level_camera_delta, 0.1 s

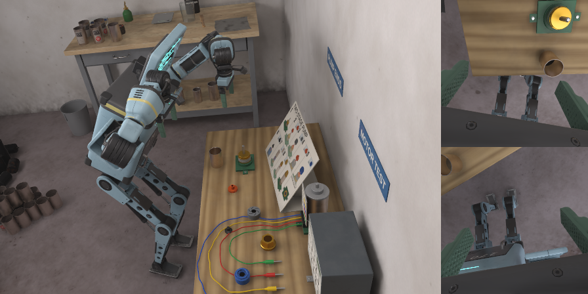R -312 896 1332, 0 100 0, -28 0 -96, 110. L -77 959 1605, 0 100 0, -27 0 -96, 110. Base. Camera 1256, -7 61 79, 99 12 0

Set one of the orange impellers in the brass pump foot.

R500500500500500500460
